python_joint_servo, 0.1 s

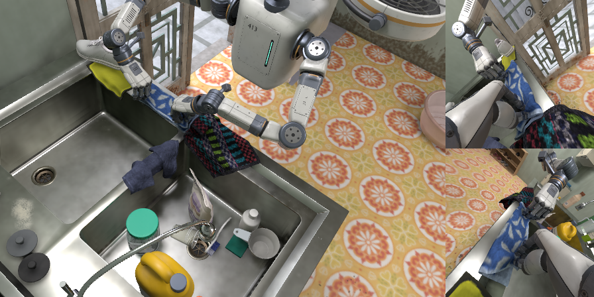R joints 76 79 -94 96 124 -65 -87, 356 -290 268, 1 -1 -100, 1 100 -1, 0, tips 14 41 124, 19 55 126, 4 53 126, -13 47 122, -28 49 109. L joints 54 21 -76 105 69 -56 -16, 330 -109 260, 1 -10 -99, 2 99 -10, 0, tips 15 -36 125, 21 -51 126, 4 -51 126, -12 -47 122, -28 -49 109. Torso joints 515. Camera 989 425 1232, -53 -28 -80, -60 79 12
right.servo_j([1.318, 1.386, -1.645, 1.672, 2.161, -1.128, -1.522])
right.gripper.move(0.000)
right.move_thumb(0.014, 0.041, 0.124)
right.move_index(0.019, 0.055, 0.126)
right.move_middle(0.004, 0.053, 0.126)
right.move_ring(-0.013, 0.047, 0.122)
right.move_little(-0.028, 0.049, 0.109)
left.servo_j([0.947, 0.369, -1.321, 1.835, 1.196, -0.983, -0.283])
left.gripper.move(0.000)
left.move_thumb(0.015, -0.036, 0.125)
left.move_index(0.021, -0.051, 0.126)
left.move_middle(0.004, -0.051, 0.126)
left.move_ring(-0.012, -0.047, 0.122)
left.move_little(-0.028, -0.049, 0.109)
torso.move(0.515)

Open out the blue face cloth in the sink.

right.servo_j([1.315, 1.385, -1.646, 1.671, 2.161, -1.125, -1.525])
right.move_thumb(0.019, 0.074, 0.108)
right.move_index(0.020, 0.035, 0.117)
right.move_middle(0.005, 0.042, 0.120)
left.servo_j([0.942, 0.372, -1.318, 1.834, 1.202, -0.978, -0.288])
left.move_thumb(0.019, -0.071, 0.108)
left.move_index(0.019, -0.031, 0.117)
left.move_middle(0.005, -0.042, 0.121)
